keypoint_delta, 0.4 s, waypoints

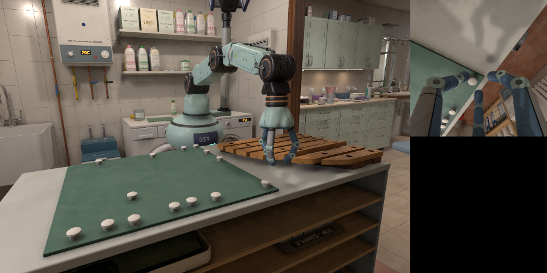R 197 212 641, 1 100 -6, 44 -6 -90, 39, tips 0 -28 147, 24 14 146, -23 14 146. Base. Camera 294, -1 21 98, 100 3 0

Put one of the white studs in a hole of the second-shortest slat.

R466526479498502500502500492t500500499i500500500m500500500 B500500500
